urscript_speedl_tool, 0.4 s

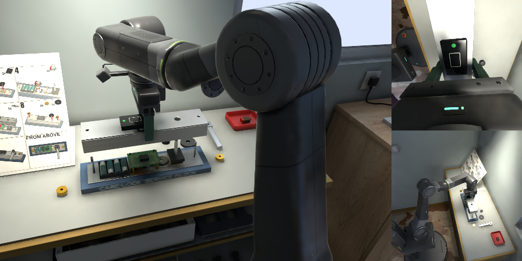R -92 431 615, 0 100 0, -31 0 95, 68. Base. Camera 587, 4 58 82, 100 -7 0

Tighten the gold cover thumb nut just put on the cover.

speedl(in_tool([0.001, 0.002, 0.101, 0.00, 0.00, 0.00]), a=5)
rq_move(120)
set_base([0.000, 0.000, 0.000])
